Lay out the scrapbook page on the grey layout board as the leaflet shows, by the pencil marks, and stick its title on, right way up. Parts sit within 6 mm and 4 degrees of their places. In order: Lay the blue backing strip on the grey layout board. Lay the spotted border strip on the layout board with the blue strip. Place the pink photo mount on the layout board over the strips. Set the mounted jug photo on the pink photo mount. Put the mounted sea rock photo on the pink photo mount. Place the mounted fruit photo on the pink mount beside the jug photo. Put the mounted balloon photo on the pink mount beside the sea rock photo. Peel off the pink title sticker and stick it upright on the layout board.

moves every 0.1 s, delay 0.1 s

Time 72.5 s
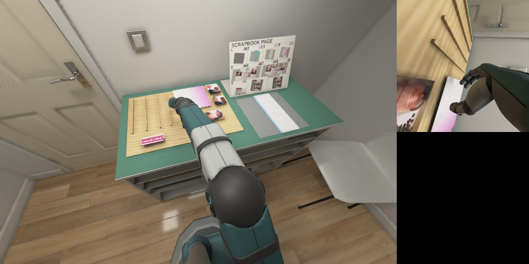C555 R477628391534566567409504542052t515514624i521580625m504580625e515562266 E577555

R497516501500496494500
R499514500
R500511500
R500508501
R499506503500501501500
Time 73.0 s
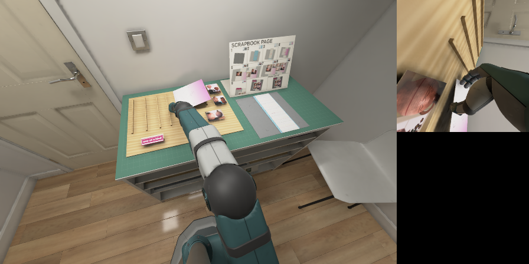C555 R476635392535564568408512537052t515514624i521580625m504580625e513567269 E577555

R498505506502504506500
R498504508503506510500i500501500
R499503510503506510500
R499502511503505508500
R498502511502503505500
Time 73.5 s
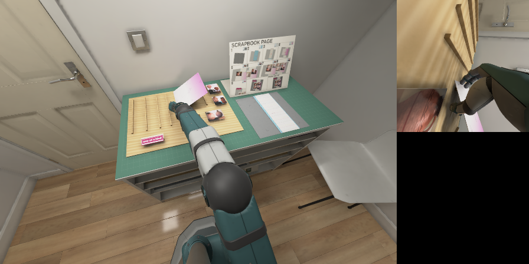C555 R475637395532566568410498544052t515513624i521581625m504580625e513570271 E577555

R498500510
R499499506501501502500
R500498502502502503500i500499500
R501497501502502504500
R501496501502502504500i501498500
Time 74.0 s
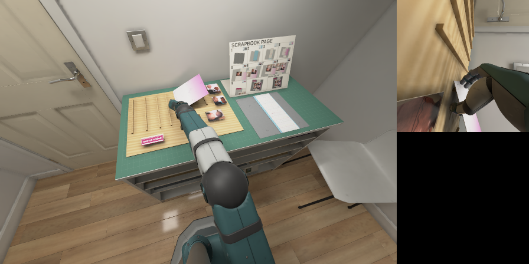C555 R474636399530566569412492546053t515513624i521581625m504580625e513573272 E577555

R501496501502502505500
R501495501503503506500
R502495501504504508500i500499500
R502494501504504510500
R502493501505505513500
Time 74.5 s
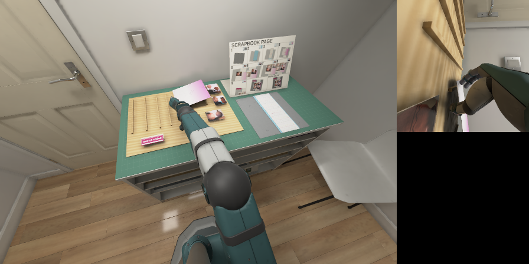C555 R474634400525566571417476551052t515513624i522580625m504580625e514571272 E577555

R503491501506506516500
R504491501506506517500i499499500
R504491501505505517500i499500500
R503493501505505518500
R504493501505504518500i500501500
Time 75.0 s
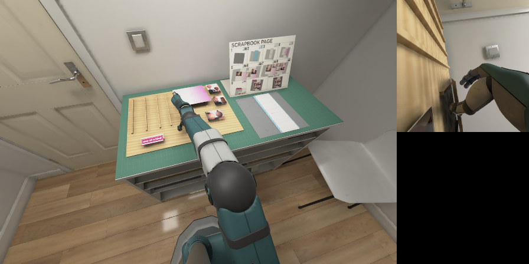C555 R476629400512564576435447555052t515513624i521580625m504581625e515569271 E577555

R504493501504504518500
R504494501503503518500
R505495501503503519500
R506496501502502519500
R506497501502502519500
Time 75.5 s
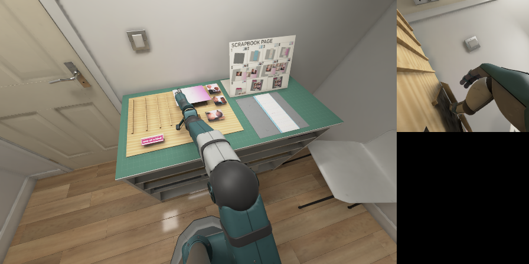C555 R477626401496561579458427554052t515513624i521580625m504580625e516570271 E577555

R505497502501501519500
R505498502501501518500
R505498501500501516500
R503499500500500510500
hold
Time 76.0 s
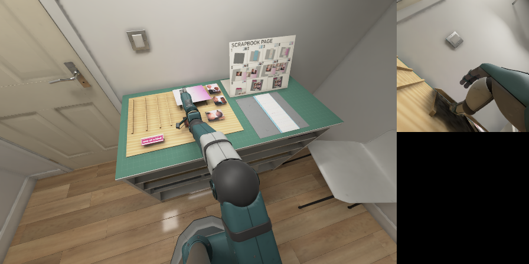C555 R479625402478556580485417554052t515513624i521580625m504580625e518572273 E577555

hold
R500499500501500500500t500505500i500495500m500495500
hold
R501498499502500501500t500505500i500495500m500495500
R501498499t500504500i500495500m500495500
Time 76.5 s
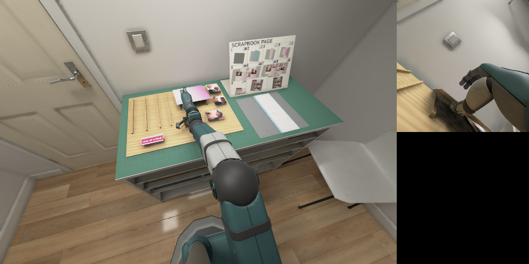C555 R479625402478555581485416553044t515517624i521576625m504576625e518572273 E577555

R500498499502500500500t500504500i500495500m500495500
R500498499502500500500t500504500i500495500m500495500
Rt500504500i500495500m500495500
R501499500502500501500t500504500i500495500m500495500
R500498500t500504500i500495500m500495500
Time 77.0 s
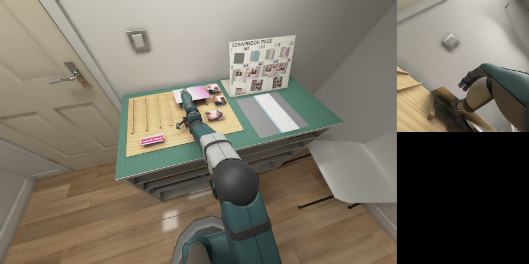C555 R479624402477552583486414550031t515522624i521568625m504568625e518572274 E577555

R500498499502500500500t500505500i500495500m500495500
R500498499502500500500t500505500i500495500m500495500
R500499499502500501500t500505500i500495500m500495500
R500499500502500501500t500505500i500495500m500495500
R500498500t500505500i500495500m500495500
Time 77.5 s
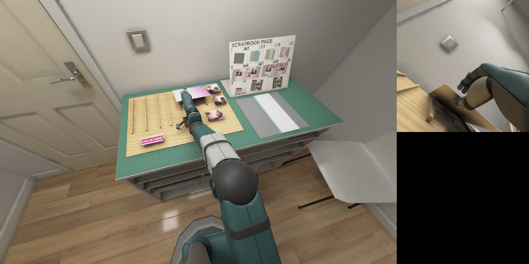C555 R479623401477549584487413547017t516529625i521561625m504561625e518573274 E577555

R500498500502500500500t500505500i500495500m500495500
R500498499t500505500i500494500m500495500
R500499499502500501500t499505500i500494500m500495500
R500498500502500501500t499506500i500494500m500495500
Rt500506500m500496500
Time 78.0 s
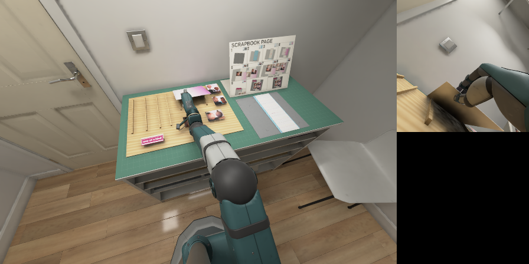C555 R479622401477546586488411544002t515536625i521553626m504553626e518574274 E577555

Rt500506500
Rt501507498i500494498m500498499
Rt502521491i499484493m500493496
R501498499t504534482i497475487m501488493
R502491495503500501500t505538478i496474485m501487492
